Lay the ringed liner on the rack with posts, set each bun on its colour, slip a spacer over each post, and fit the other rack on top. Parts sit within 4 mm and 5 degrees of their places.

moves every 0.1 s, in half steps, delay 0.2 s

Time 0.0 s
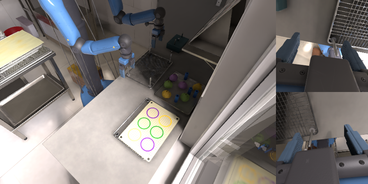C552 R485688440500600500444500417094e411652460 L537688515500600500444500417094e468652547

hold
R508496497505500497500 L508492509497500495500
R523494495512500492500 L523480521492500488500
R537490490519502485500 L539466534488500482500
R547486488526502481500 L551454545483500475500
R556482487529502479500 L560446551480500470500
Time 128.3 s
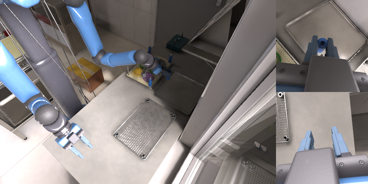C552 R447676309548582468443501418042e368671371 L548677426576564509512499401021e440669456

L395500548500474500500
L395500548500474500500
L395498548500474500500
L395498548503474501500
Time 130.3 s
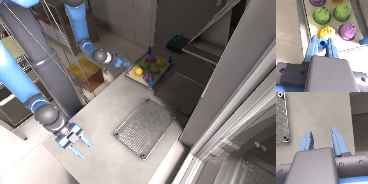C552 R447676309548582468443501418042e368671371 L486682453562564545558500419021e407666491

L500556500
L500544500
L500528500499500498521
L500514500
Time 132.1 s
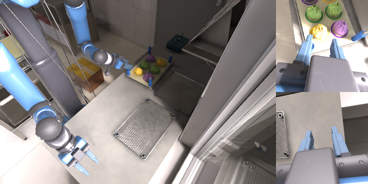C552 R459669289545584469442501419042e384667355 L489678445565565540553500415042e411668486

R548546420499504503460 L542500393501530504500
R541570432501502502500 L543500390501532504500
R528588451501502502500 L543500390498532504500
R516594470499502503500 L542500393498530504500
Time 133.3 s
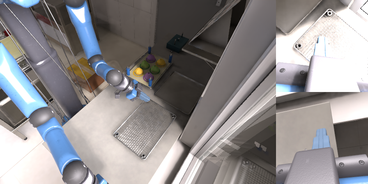C552 R474697264539587469439500421000e396657340 L517678375569572494488503401000e437668444

L540500393499530503500
L538502398499530506500
L531506413499532506500
L523518430499532506500
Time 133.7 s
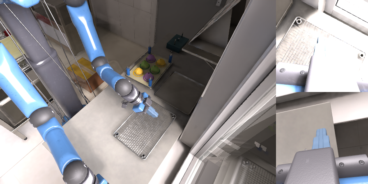C552 R474697264539587469439500421000e397657340 L526678351564574479466503406000e446661429

L514552452498528504500
L510582472498524504500
L504578488499520503500
L498556497499514503500
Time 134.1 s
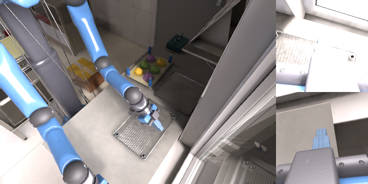C552 R474697264539587469439500421000e397657340 L531686337556576466446501416000e453655422

L497532502499508503500
hold
hold
hold
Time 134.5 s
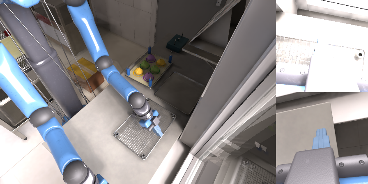C552 R474697264539587469439500421000e397657340 L531696336551577461439500421000e454656424

hold
B498505500
B494514500
B490525500
B487534500
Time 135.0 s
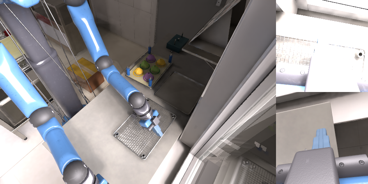C552 R474697264539587469439500421000e397657341 L531696337551577461439500421000e454656425

B484541500
B481545499
B480548499
B480548500
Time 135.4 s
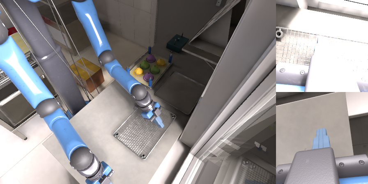C552 R477697279540587469439500421000e400657355 L534696351551577461439500421000e457656439

B481547500
B482544499
B485538499
B487531500
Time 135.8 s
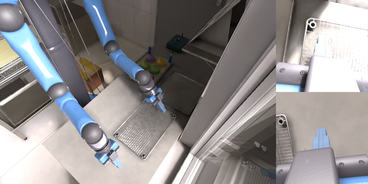C552 R482697302539587469439500421000e405657378 L539696374551577461439500421000e462656462

B491522500
B495513500
hold
hold
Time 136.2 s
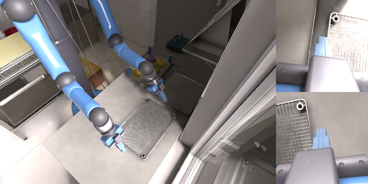C552 R485696318539586469438499421000e408657393 L542696390551577460439499421000e465656477

hold
hold
hold
hold
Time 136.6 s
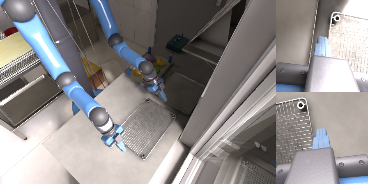C552 R485697317539587469438500421000e408657394 L542696389551577461439500421000e465656477

hold
hold
hold
L499500498
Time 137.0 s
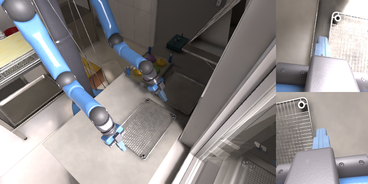C552 R485696318539587469439500421000e408657394 L542696390551577460439500421000e465656478

R502506503 L499506498
R508524509 L498524497
R510538512 L497538495
R508540509 L497542495
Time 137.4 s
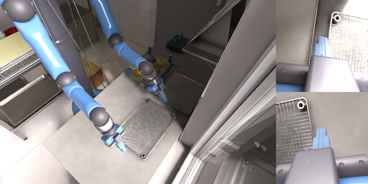C552 R485697318539587469439500421000e408657394 L542697389551577461439500421000e465656477

R506534506 L497536495
R506526506 L494526494
R506516508 L493514493
R508506512 L492506491
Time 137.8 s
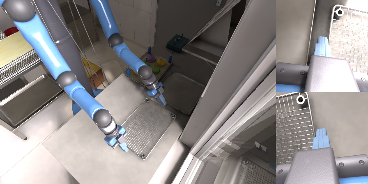C552 R487706320539587469439500421000e408658395 L542705388551577461439500421000e465656477

R508500512 L491500489
R507500510
hold
hold
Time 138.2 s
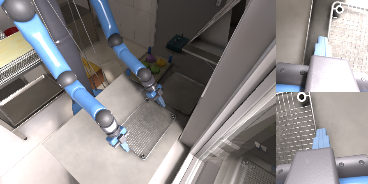C552 R488708321539587468438499421000e409658396 L541707387551577461439501421000e465655475

R507482510 L492482491
R507460510 L493460493
R508434516 L493434500
R509416528 L492416510
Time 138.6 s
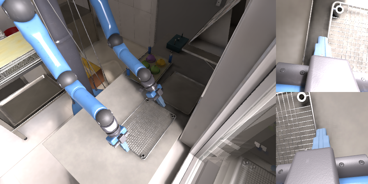C552 R488707321538587468438498422000e409658396 L541706387552577462439501420000e465655475

R509410547 L494410528
R513416566 L498414547
R513434585503498498500 L499432568
R515450598 L501448581
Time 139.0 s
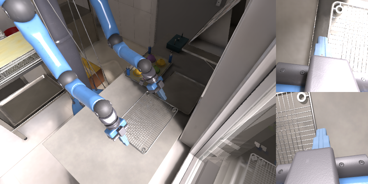C552 R488691325538587468438498422000e409658397 L541691391552577462439501420000e464657478

R517466606503496498500 L500466591
R518480608503494498500 L498480595498500501500
R520490609 L497490598498498501500
R518494610503496498500 L497494598
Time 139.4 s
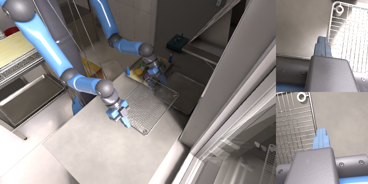C552 R490680343538587468438498421000e408661405 L543679410551577462439501421000e462662488

R516496612503496498500 L499496597497500502500
R516498612503496498500 L499498597
R516498612503496498500 L499498597498500501500
R516496612503496498500 L499498597498500501500
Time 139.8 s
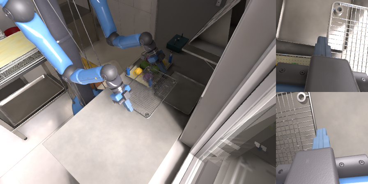C552 R493679365539587469439498420000e406664414 L544678433552577463441501419000e457667501

R516496612503494498500 L500498598
R516498612 L499498597497500502500
R518498610503496498500 L499498597
R518496610 L499498597498500501500
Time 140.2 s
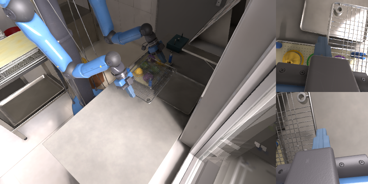C552 R495679387539587469441498419000e404666422 L545678455553577464442501419000e451670510

R518496610503494498500 L499500597498498501500
R518498610 L500502598
R516502612 L501504595
R513506607 L500508591
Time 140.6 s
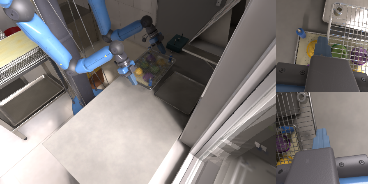C552 R498679409540587470442498419000e405666429 L547678478554577465444501417000e446671516

R511510586 L498512569
R508512559 L497516543
R506506534505496497500 L496510515
L493502497498500501500
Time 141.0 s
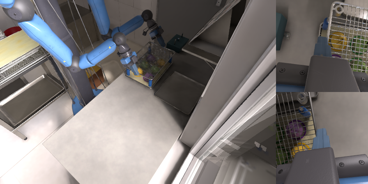C552 R500681429540587470442498418000e406666435 L548680498554577465444501417000e445671518

hold
hold
hold
R505504511501498497500 L492508496
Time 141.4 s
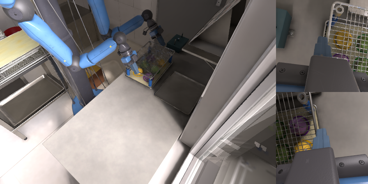C552 R500682432540587471443499418000e406666435 L548682501554577466445502417000e444671519

R506510513 L491518497494502502500
R505514511 L491522494
R504516509 L492522491
R504518509 L492522491
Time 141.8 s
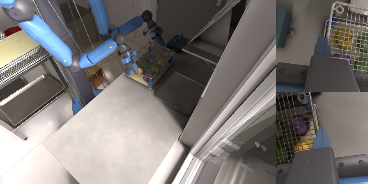C552 R500684432540586470443498418000e405666436 L548684502554576465445501416000e443671519

R506516508 L492520491
R506508508 L492512491
L494504492
R505496511
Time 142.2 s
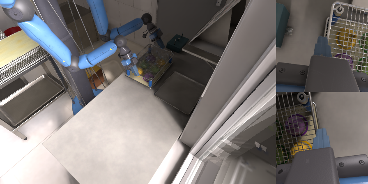C552 R500689432540586470443498418000e403666435 L548688502554576465445501416000e441671519

hold
R504496507
R499496498 L500500500
R493494490 L505500511
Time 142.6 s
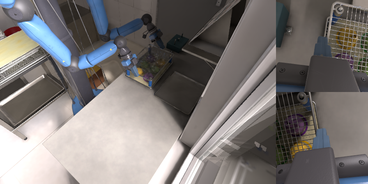C552 R500689433540586470443498418000e403666435 L548689502554576465445501416000e441671519

R485490484 L508494519498502501500
R479486483 L509484521
R468470485 L504468524
R454458485500500500540 L500450529500500500540
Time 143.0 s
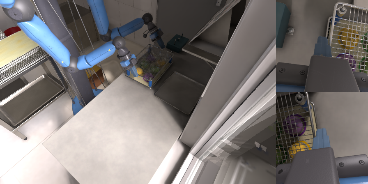C552 R499688431541586471444499417000e401667434 L549688504554576463444499417000e443671519

R440456482500500500540 L498436540500500500540
R431460479500500500540 L497428550500500500540
R443472483498500501540 L495434558500500500540
R461484488498500501540 L495448561500500500540
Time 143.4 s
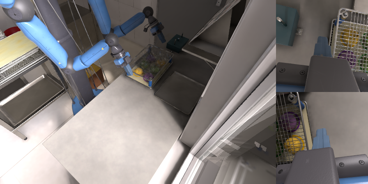C552 R489680427542586472444500417000e395669433 L550678511553576463444499417000e448670520

R479492494500500500540 L499464549500500500540
R494498499500502500540 L502478535500500500540
R500500500498502501540 L500490519500500500540
R500500500500500500540 L501496504500500500538
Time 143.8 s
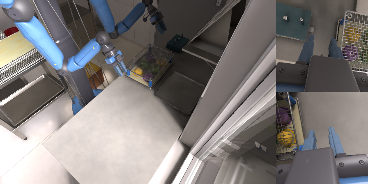C552 R480676424542586472444500417038e389670432 L549667523554576463444499417042e456669525

R500500500500500500528
hold
hold
hold
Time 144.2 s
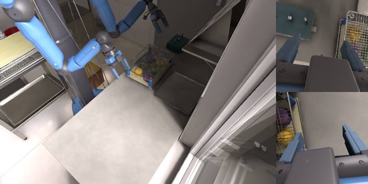C552 R480676424542586471444499417094e389670432 L549665525553576463444499417094e457668526

hold
hold
hold
hold
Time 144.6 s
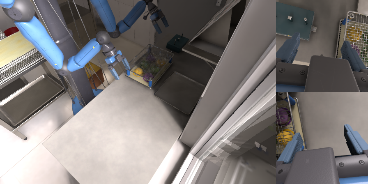C552 R480676424542586471444499417094e390670432 L549665525554576463444499417094e457668526

hold
hold
hold
hold
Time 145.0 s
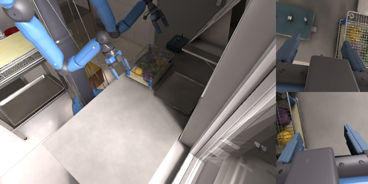C552 R480676424542586471444499417094e390670432 L549665525554576463444499417094e457668526

done
